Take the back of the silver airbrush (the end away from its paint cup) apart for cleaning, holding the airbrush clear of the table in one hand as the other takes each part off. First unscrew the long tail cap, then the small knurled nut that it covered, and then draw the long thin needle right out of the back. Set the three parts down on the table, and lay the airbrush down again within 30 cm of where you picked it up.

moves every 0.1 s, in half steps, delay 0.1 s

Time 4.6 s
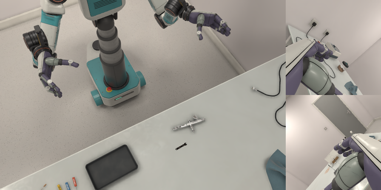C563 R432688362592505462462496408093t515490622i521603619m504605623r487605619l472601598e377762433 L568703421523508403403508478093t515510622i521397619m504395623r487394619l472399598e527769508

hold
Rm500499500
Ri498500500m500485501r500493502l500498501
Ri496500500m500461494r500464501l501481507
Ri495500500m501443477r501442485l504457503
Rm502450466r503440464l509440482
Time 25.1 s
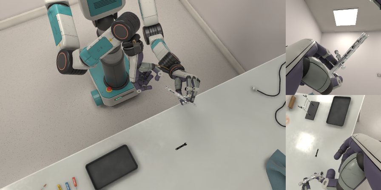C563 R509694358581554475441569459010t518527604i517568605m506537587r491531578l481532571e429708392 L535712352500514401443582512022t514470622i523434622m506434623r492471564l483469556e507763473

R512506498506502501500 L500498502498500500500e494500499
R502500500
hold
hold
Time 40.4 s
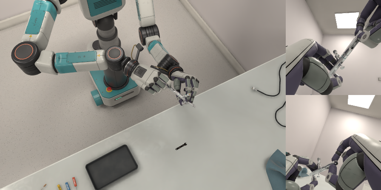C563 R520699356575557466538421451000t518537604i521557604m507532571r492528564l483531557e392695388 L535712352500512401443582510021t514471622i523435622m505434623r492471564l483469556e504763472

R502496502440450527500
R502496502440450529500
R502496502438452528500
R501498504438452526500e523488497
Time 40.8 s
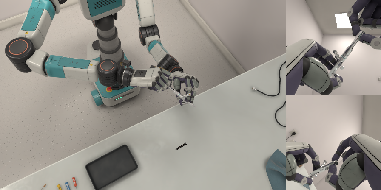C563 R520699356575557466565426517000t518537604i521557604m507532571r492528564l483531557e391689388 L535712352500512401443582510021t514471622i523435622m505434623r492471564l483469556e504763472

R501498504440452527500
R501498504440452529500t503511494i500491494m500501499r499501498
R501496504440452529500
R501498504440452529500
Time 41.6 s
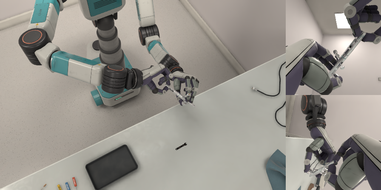C563 R521698357575557467537506593000t519537604i519557604m507532570r492529564l483531556e409678388 L535712352500512401443582510021t514471622i523435622m505434623r492471564l483469556e504763472

R499500504438452530500
R499500504438454528500
R499500504438454528500
R499500504438452528500
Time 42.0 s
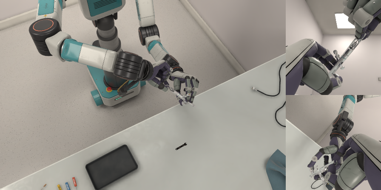C563 R521699358575557467497554584000t519537604i519558604m507532570r492529564l483531556e419669391 L535712352500512401443582510021t514471622i523435622m505434623r492471564l483469556e504763472

R499500504438452528500
R498500504438454528500
R498500502438454528500
R498500502438454528500
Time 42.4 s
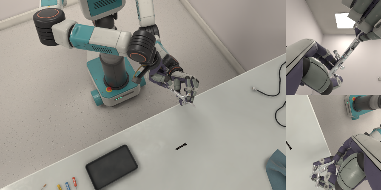C563 R520699358575557467458580542000t519537604i519558604m507532570r492529564l483531556e424661395 L535712352500512401443582510021t514471622i523435622m505434623r492471564l483469556e504763472

R498502502438454528500
R498500502438454528500e496466516
R498500500440454529500
R498500500440454529500t500511494i502491495r500500499
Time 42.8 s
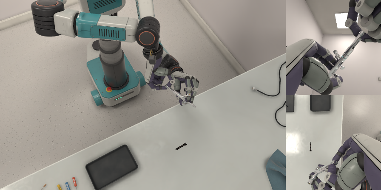C563 R520699358575557467436575483000t519537604i519558604m507532570r492529564l483531556e423653398 L535712352500512401443582510021t514471622i523435622m505434623r492471564l483469556e504763472

R498500500438454526500
R498498500442456525500
R498498500451462522500e491478511
R498498500459470519500
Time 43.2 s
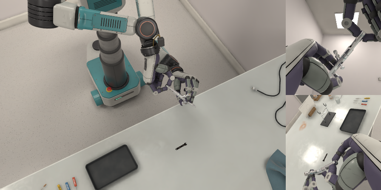C563 R520700358575557467439541432000t518537604i520558604m507532570r492529564l483531556e421648400 L535712352500512401443582510021t514471622i523435622m505434623r492471564l483469556e504763472

R498498500468476514500
R500498500481486508500
hold
hold
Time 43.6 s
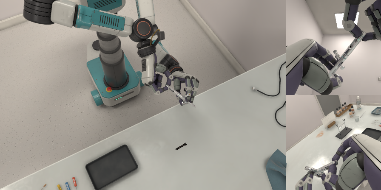C563 R520700357575558467451516414000t518537604i520558604m507532570r492529564l483531556e419645402 L535712352500512401443582510021t514471622i523435622m505434623r492471564l483469556e504763472

Rt502508495i501493496
Rt500503499i500498499r500500499
Rt500499500i500501500r500500501l499500500
Rr499500500l499500500
Rt500499500r500500499l501500500
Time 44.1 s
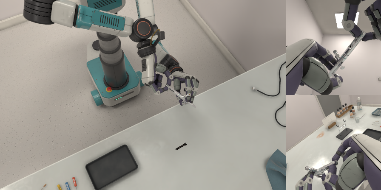C563 R520700357575558467451515414000t518536604i520559605m507532570r492529564l482531556e420645402 L535712352500512401443582510021t514471622i523435622m505434623r492471564l483469556e504763472

Rt500499500i500501500r500500499l501500500
Rt500496501i499503500
Rt500493500i499507501m500500505r500500503l500500502
Ri498506501m500501510l500500508
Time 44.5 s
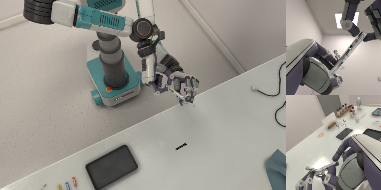C563 R520699357575557467450515414000t518533605i519562605m507532570r492529564l482531556e420645402 L535712352500512401443582510021t514471622i523435622m505434623r492471564l483469556e504763472

Rt500497499i499503500m500502511r499501509l500500510
Rm500503510r499501506l500501510
Rm499503507l500501506
Rm499502505r500501503l500501504
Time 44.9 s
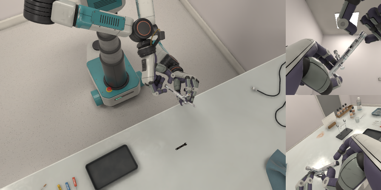C563 R520699357575558467450515415006t518529604i518566605m507535583r491530573l482531566e420645402 L535712352500512401443582510021t514471622i523435622m505434623r492471564l483469556e504763472

Rr500501503l500501504
R500500502502502498500r500501503l501501502
R500500502515512494500r500501502l501501502
R500498502530522488500
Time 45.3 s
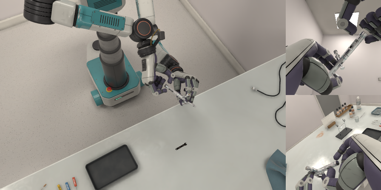C563 R520700358575557467449518416007t518529604i518566605m506536586r491531577l482532569e420645402 L535712352500512401443582510021t514471622i523435622m505434623r492471564l483469556e504763472

R500498502543532481500
R500498502553542477500
R502498502562548472500
R502498502566550470500
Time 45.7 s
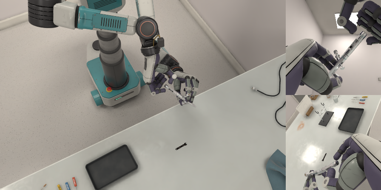C563 R520699358575558467435553445007t518529604i518566605m506536586r491532578l482532570e422648400 L535712352500512401443582510021t514471622i523435622m505434623r492471564l483469556e504763472

R502498502568552470500
R502498502569552468500
R502498502569552468500
R500498500569552468500
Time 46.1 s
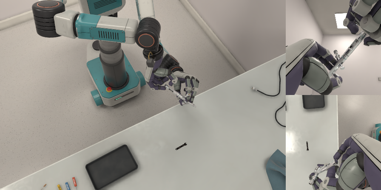C563 R520699358575557467442581508007t518529604i518566605m506536586r491532578l482532570e424655397 L535712352500512401443582510021t514471622i523435622m505434623r492471564l483469556e504763472

R500496500569552468500
R500496500569552468500
R500498500568552470500e482536484
R500498500569552468500
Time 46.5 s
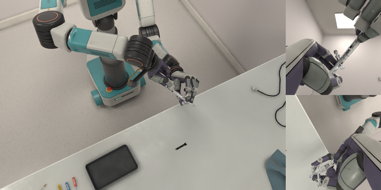C563 R520699358575557467477569568007t518529604i518566605m506536586r491532578l482532570e423664393 L535712352500512401443582510021t514471622i523435622m505434623r492471564l483469556e504763472

R500498498569552468500
R498498498569552468500
R500498500569552468500
R500498500569552468500 Lt504477491i499509498m500513495
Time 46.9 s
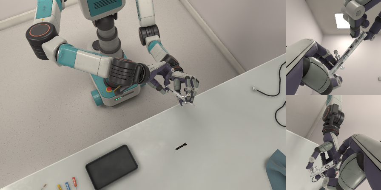C563 R521698357575558467524524594007t518529604i518566605m506536586r491532578l482532570e415673390 L535712352500512401443582510021t514471622i523435622m505434623r492471564l483469556e504764472

R498498500569552468500
R496498499569552468500e436538496
R498500500569552468500
R498500500569552468500
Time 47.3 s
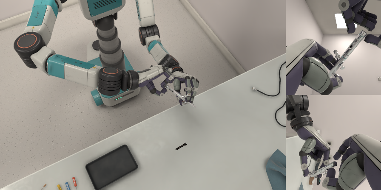C563 R520698357575558467559467574007t518529604i518566605m506536586r491532578l482532570e401683388 L535712352500512401443582510021t514471622i523435622m506434623r492471564l483469556e504763472

R498500498569554468500
R498500498569554468500
R498500500569554468500
R498500500567554468500
